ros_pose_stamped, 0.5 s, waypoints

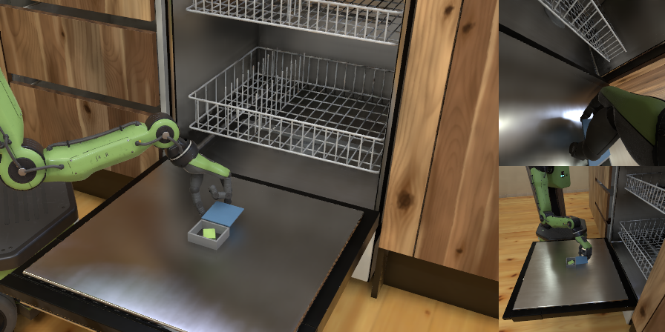R 538 -287 27, -1 -30 -95, 100 6 -3, 25, tips 15 19 124, 15 75 126, 7 43 74, -10 40 66. Camera 195 -1422 829, 30 81 -50, 94 -34 2
pose: {position: {x: 0.5375, y: -0.2871, z: 0.0270}, orientation: {x: 0.675, y: 0.722, z: -0.113, w: 0.101}}
gripper: {position: 0.0252}
thumb: {thumb_x: 0.0152, thumb_y: 0.0187, thumb_z: 0.1242}
index: {index_x: 0.0150, index_y: 0.0746, index_z: 0.1257}
middle: {middle_x: 0.0066, middle_y: 0.0433, middle_z: 0.0738}
ring: {ring_x: -0.0099, ring_y: 0.0403, ring_z: 0.0659}

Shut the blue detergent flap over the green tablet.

pose: {position: {x: 0.5327, y: -0.2927, z: 0.0440}, orientation: {x: 0.680, y: 0.716, z: -0.117, w: 0.104}}
thumb: {thumb_x: 0.0153, thumb_y: 0.0184, thumb_z: 0.1242}
middle: {middle_x: 0.0066, middle_y: 0.0435, middle_z: 0.0735}
ring: {ring_x: -0.0099, ring_y: 0.0404, ring_z: 0.0661}
